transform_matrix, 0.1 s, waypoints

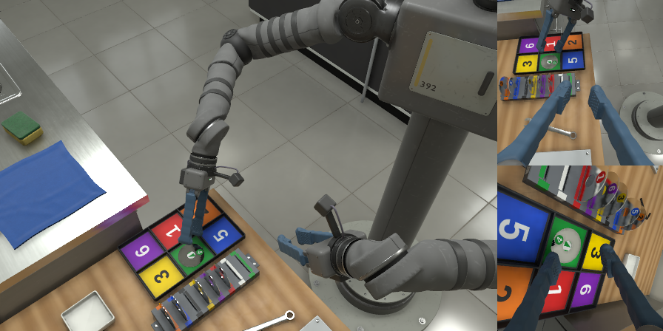R 575 -406 68, 64 16 -75, 73 18 66, 58. L 563 -148 241, -26 -69 -68, -86 49 -17, 26. Camera 988 22 1020, -54 -34 -77, -51 86 -2
right matrix: -0.245 0.725 0.643 0.575 0.970 0.182 0.163 -0.406 0.001 0.664 -0.748 0.068; gripper: 0.058
left matrix: -0.450 -0.856 -0.256 0.563 -0.539 0.489 -0.686 -0.148 0.712 -0.171 -0.681 0.241; gripper: 0.026

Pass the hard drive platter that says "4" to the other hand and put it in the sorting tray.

right matrix: -0.247 0.727 0.641 0.542 0.969 0.183 0.166 -0.413 0.003 0.662 -0.749 0.127
left matrix: -0.450 -0.856 -0.256 0.563 -0.540 0.489 -0.685 -0.148 0.711 -0.170 -0.682 0.241
